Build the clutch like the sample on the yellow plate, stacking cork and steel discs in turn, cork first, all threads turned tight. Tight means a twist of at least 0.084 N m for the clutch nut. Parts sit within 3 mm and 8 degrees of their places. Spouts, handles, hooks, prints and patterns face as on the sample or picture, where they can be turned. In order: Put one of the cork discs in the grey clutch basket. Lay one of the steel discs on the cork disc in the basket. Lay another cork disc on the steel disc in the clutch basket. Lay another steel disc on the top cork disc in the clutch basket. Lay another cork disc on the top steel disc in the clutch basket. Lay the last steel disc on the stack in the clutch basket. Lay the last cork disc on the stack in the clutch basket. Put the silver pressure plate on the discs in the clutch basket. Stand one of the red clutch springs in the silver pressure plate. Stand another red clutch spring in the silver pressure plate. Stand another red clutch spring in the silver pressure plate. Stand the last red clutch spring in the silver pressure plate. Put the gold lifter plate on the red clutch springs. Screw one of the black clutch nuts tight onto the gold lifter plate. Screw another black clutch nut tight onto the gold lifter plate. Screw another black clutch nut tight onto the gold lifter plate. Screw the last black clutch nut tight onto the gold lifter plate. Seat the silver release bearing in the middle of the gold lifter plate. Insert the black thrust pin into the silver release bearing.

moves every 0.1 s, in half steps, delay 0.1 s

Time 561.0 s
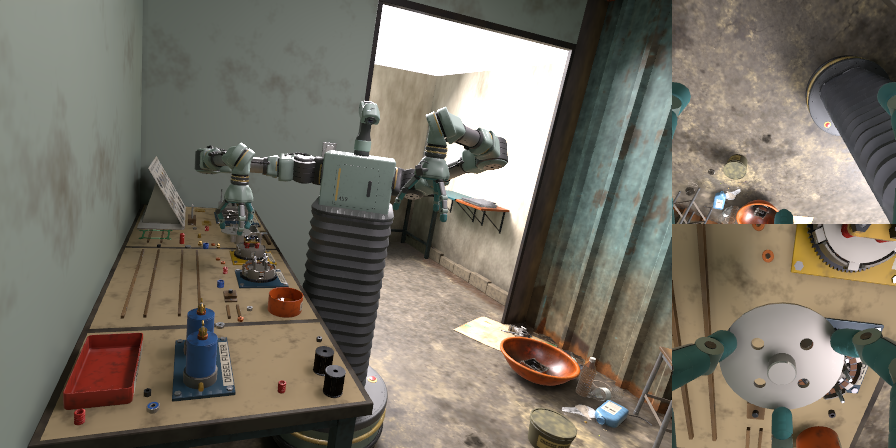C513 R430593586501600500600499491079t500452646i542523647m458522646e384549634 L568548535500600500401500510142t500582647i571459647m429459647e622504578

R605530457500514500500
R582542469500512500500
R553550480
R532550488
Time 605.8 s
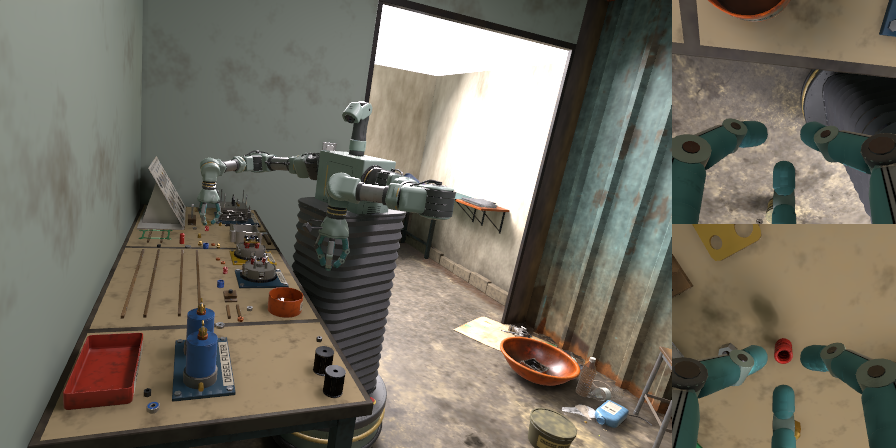C513 R368624699500600500583500444030t500477647i520511647m480511647e411556754 L506602550499600500418499557030t500523646i520489646m480489646e574540528

R502530501
R502518501
R502508501
R503502502
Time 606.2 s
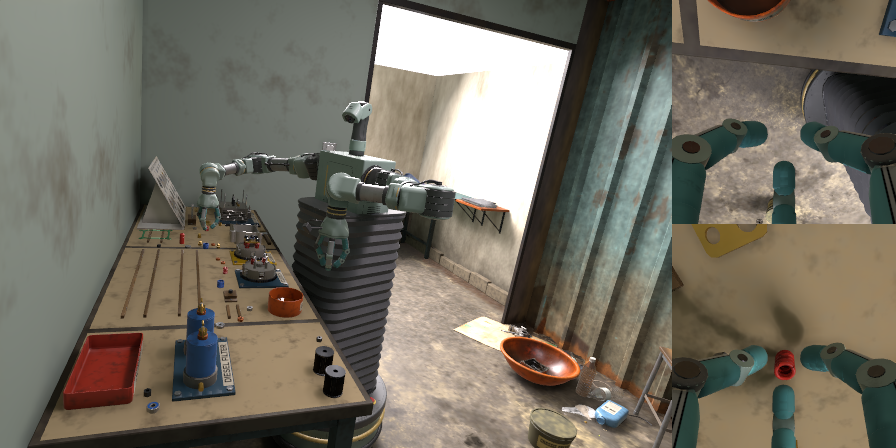C513 R368628699500600500584500446030t500477647i520512647m480511647e411558753 L506602550499600500418499557030t500523646i520489646m480489646e574540528

Rt500504500i496498500m504498500
Rt500512500i490494500m510494500
Rt500503499i496498498m504498498
Rt500502500i498499500m503499500
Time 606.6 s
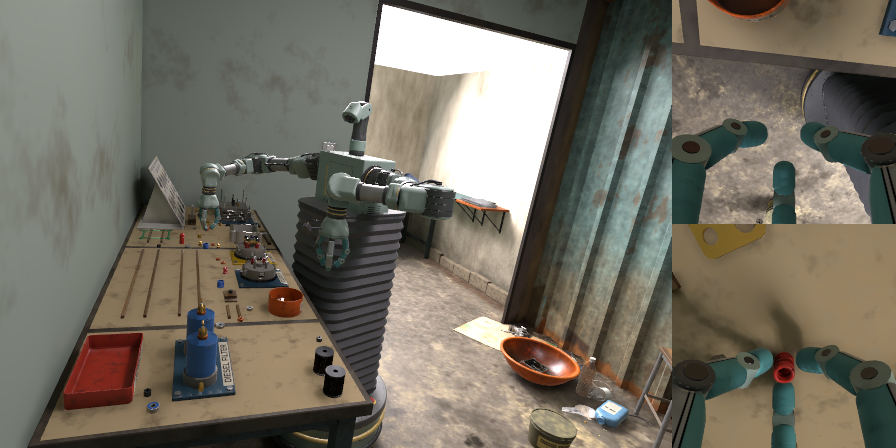C513 R368628699500600500584500446015t500485647i514508647m486508647e411558754 L506602550499600500418499557030t500523646i520489646m480489646e574540528

Rt500501500i499499500m501500500
Rt500506499i495497499m505497499
Rt500508497i490494496m510494496
Rt500501500i499500500m501500500
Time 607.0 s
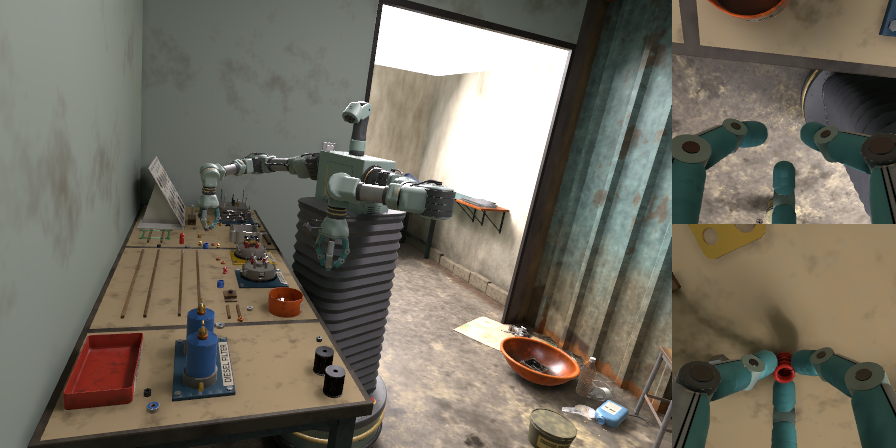C513 R368628699500600500584500446012t500486646i512507646m488507646e411558754 L506602550499600500418499557030t500523646i520489646m480489646e574540528

Rt500503499i496498498m504498498
Rt500506497i492495495m508496495
Rt500508496i489493494m510494494
hold
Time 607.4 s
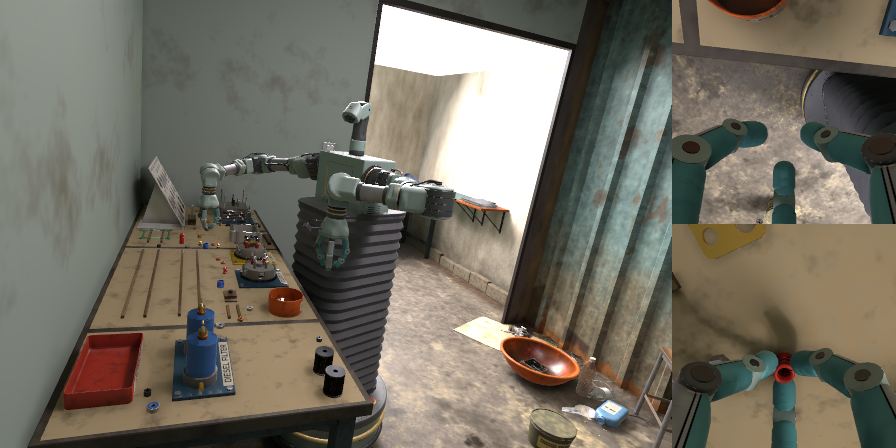C513 R368628699500600500584500446012t500486646i512507646m488507646e411558754 L506602550499600500418499557030t500523646i520489646m480489646e574540528

hold
R503486499
R503472499
R503448499
R505424496
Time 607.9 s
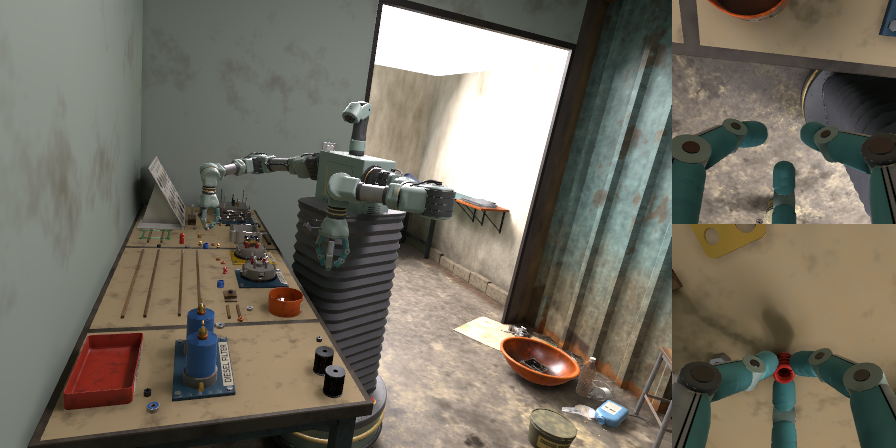C513 R368626699500600500584500446011t500486646i512507646m488507646e411557754 L506602550499600500418499557030t500523646i520489646m480489646e574540528

R516404479500498500500
R531394458
R550396432
R564404412500498500500e469478457
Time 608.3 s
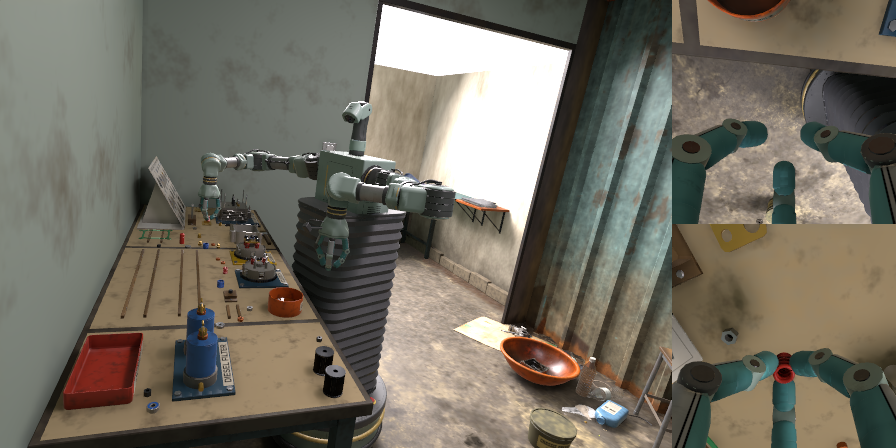C513 R370613695500600500585500447011t500486646i512507646m488507646e410553753 L506602550499600500418499557030t500523646i520489646m480489646e574540528

R575418398e461484439
R580428389500496500500
R584438385
R585446383 L502498501
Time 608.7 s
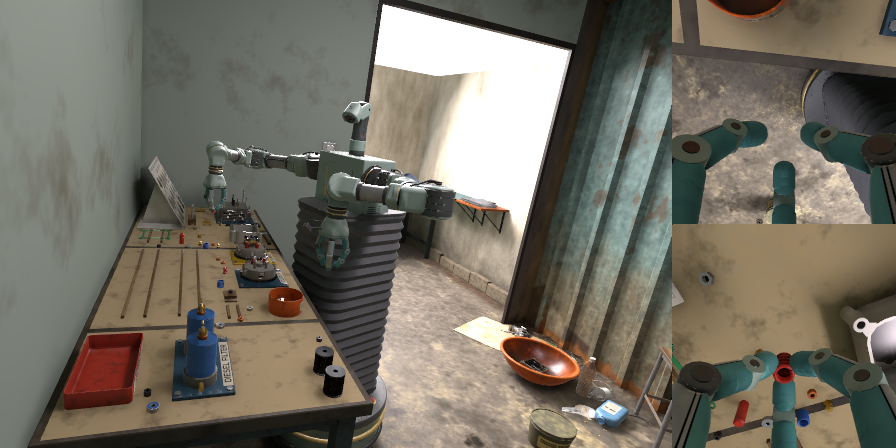C513 R380601682500600500585500447011t500486646i512507646m488507646e406551746 L506602550499600500418499557030t500523646i520489646m480489646e574540528

R586452381500496500500
R587458379
R588462378498496499500
R588466378
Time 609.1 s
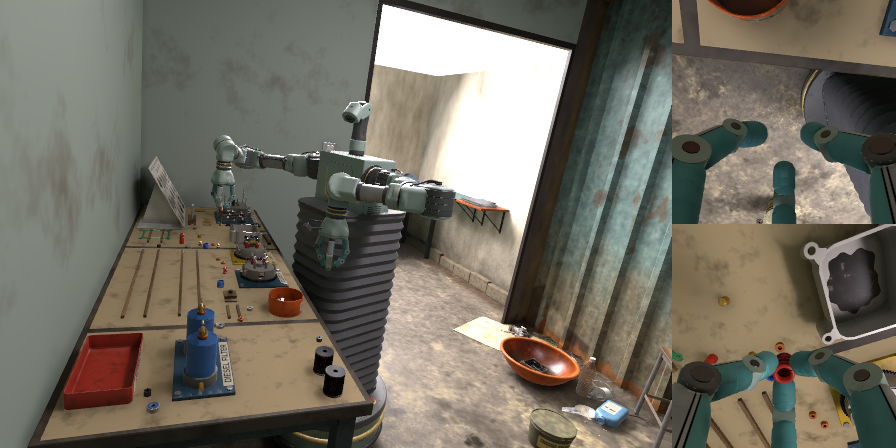C513 R393594663500600500586501449011t500486646i512507646m488507646e399550731 L506602550499600500418499557030t500523646i520489646m480489646e574540528

R588470378498496499500
R588474378
R589478376500496500500
R589480376e501480346
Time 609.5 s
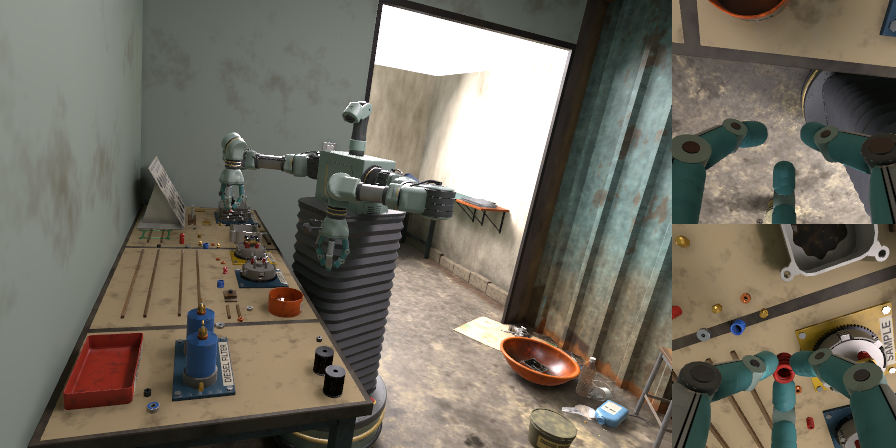C513 R408589641500600500587500451011t500486646i512507646m488507646e394549704 L506602550499600500418499557030t500523646i520489646m480489646e574540528

R591484377500496500500
R591486377
R591490377
R589494376498496499500
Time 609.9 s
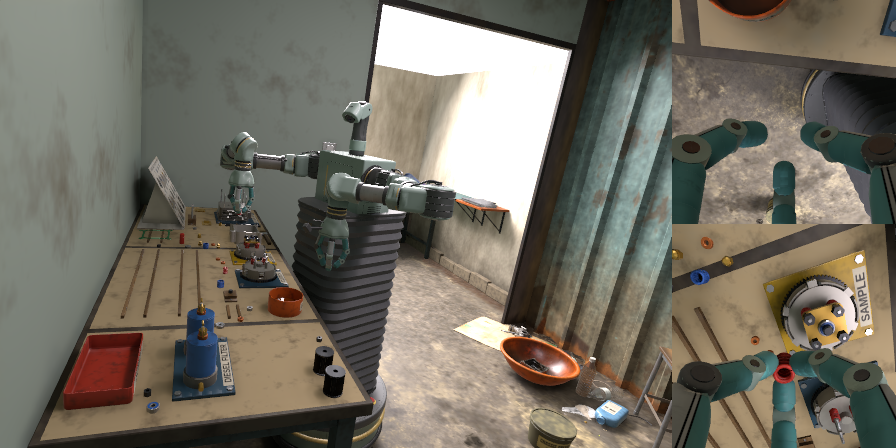C513 R422586622500600501588501452011t500486646i512507646m488507646e396547680 L506602550499600500418499557030t500523646i520489646m480489646e574540528

R588500378
R588504378498496499500
R587510379t500508496i491493495m508495496e564494368
R587518379
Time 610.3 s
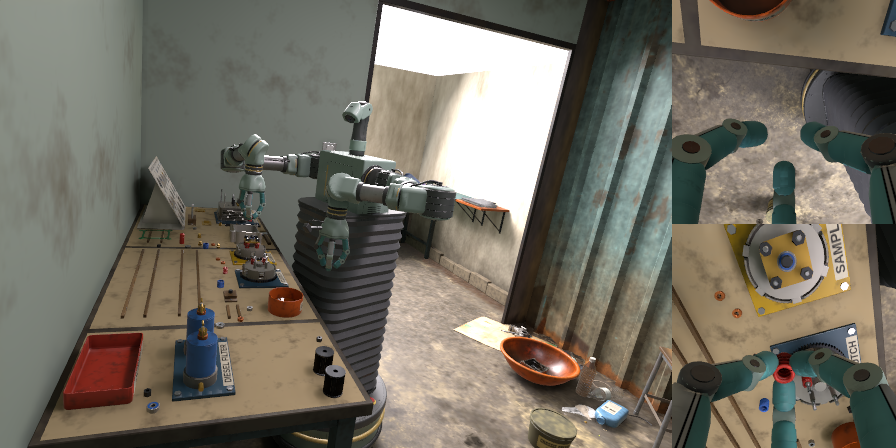C513 R435587602500600501589500454011t500486646i512507646m488507646e404546658 L506602549499600501418499557030t500523646i520489646m480489646e574540528

R585528383497496501500
R581538390
R569548408
R553554427
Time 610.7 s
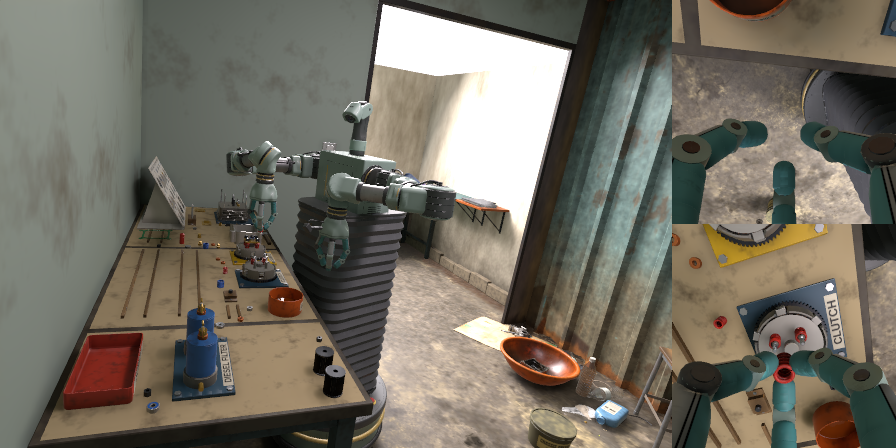C513 R448591583500600500589500455011t500486646i512507646m488507646e416547641 L506602549499600501418499557030t500523646i520489646m480489646e574540528

R537556452
R523554472
R512548486
R506538497500498500500
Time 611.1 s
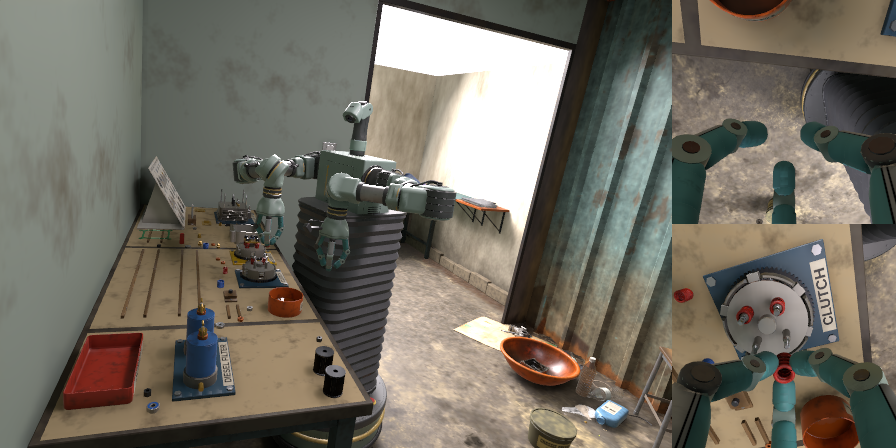C513 R454599575500600500590500455011t500486646i512507646m488507646e421552636 L506602549499600501418499557030t500523646i520489646m480489646e573540528

R502526501
hold
hold
R501498503
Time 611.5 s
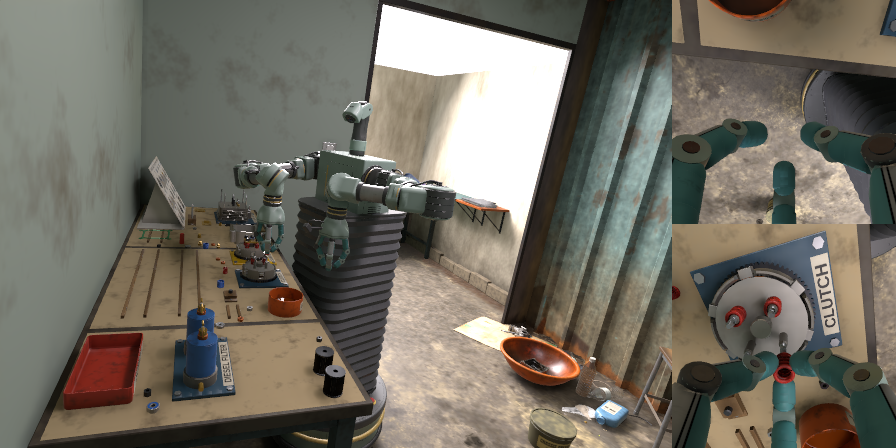C513 R455605574500600500590500456011t500486646i512507646m488507646e422555636 L506602549499600501418499557030t500523646i520489646m480489646e573540528

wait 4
R499496506
hold
hold
hold
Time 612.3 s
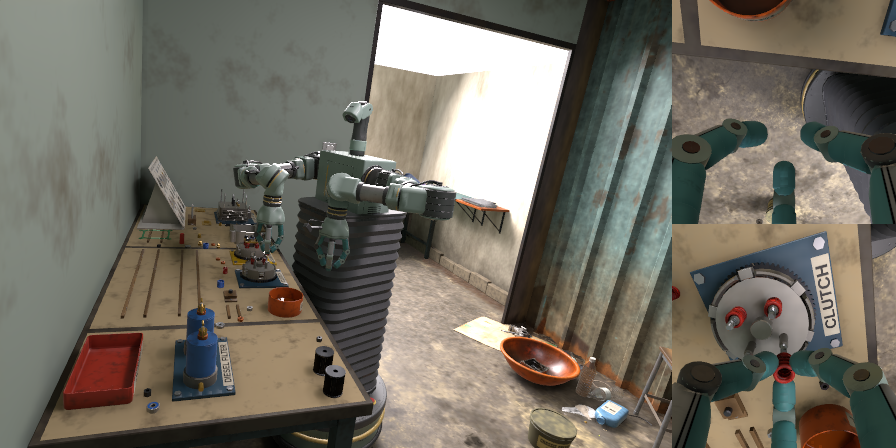C513 R455605575500600500590500456011t500486646i512507646m488507646e422555636 L506602549499600501418499557030t500523646i520489646m480489646e573540528

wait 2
R500500504
R499502506
R499506506
R500508504
R501510503
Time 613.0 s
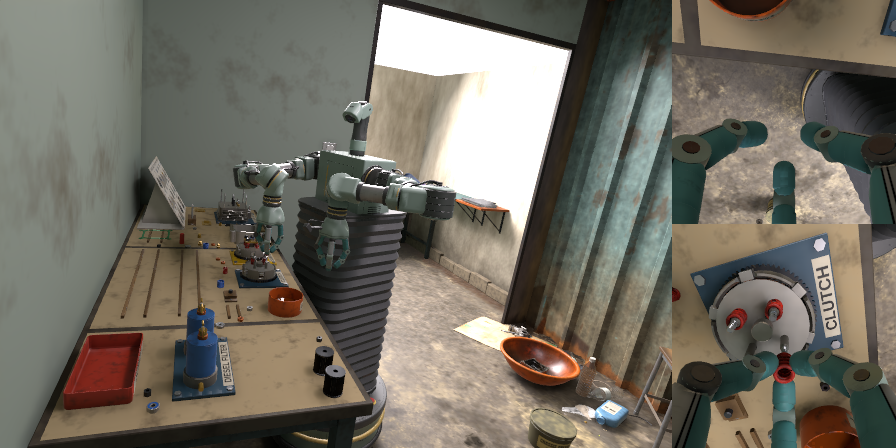C513 R454605575500600500590500456011t500486646i512507646m488507646e421556636 L506602549499600501418499557030t500523646i520489646m480489646e573540528

R501510503
R501510503
R501512503
R501512503
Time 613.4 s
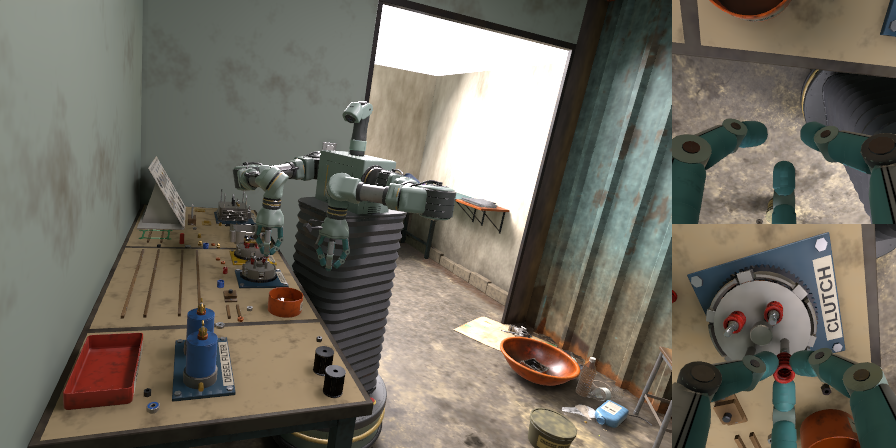C513 R454607575500600500590500456011t500486646i512507646m488507646e421557636 L506602549499600501418499557030t500523646i520489646m480489646e573540528

R501512503
R501512503
R501512503
R501512505
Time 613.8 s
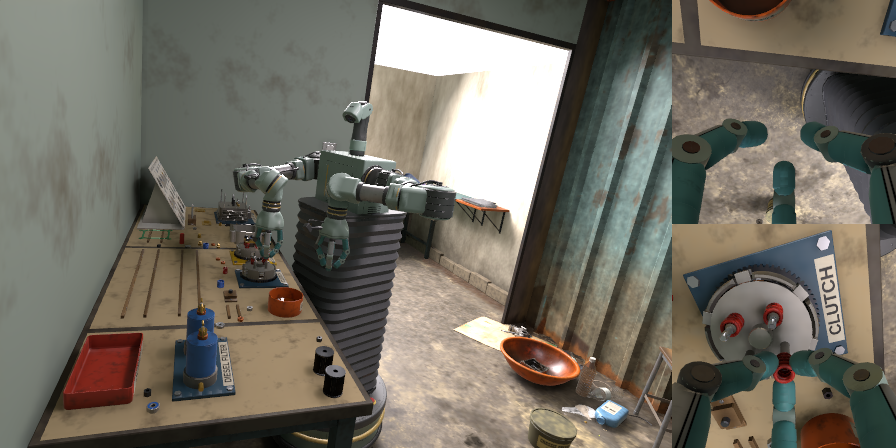C513 R454610575500600500590500456011t500486646i512507646m488507646e422559636 L506602549499600501418499557030t500523646i520489646m480489646e573540528

R500512504
R500512504
R501512503
R501512503
